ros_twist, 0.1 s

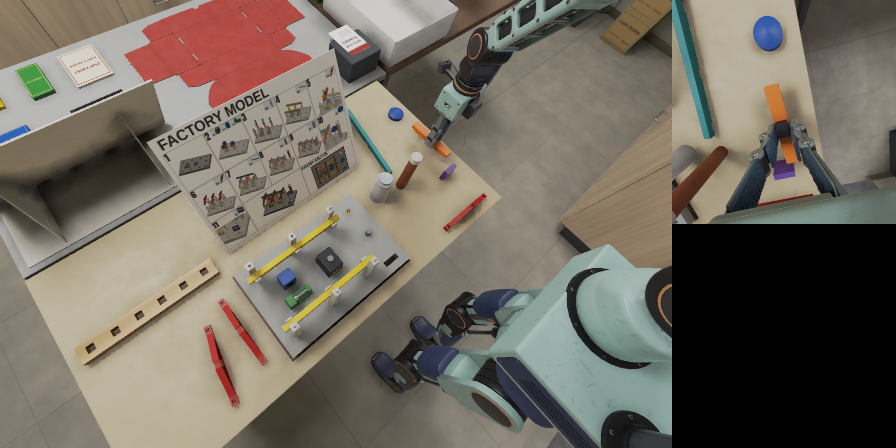R 502 -216 57, 0 1 -100, 3 -100 -1, 21. Base. Camera 283 408 741, 24 -32 -92, -63 -77 10

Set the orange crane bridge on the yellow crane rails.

twist: {linear: {x: 0.003, y: -0.001, z: 0.109}, angular: {x: 0.00, y: 0.00, z: 0.00}}
gripper: {position: 0.000}
cmd_vel: {linear: {x: 0.000, y: 0.000}, angular: {z: 0.00}}
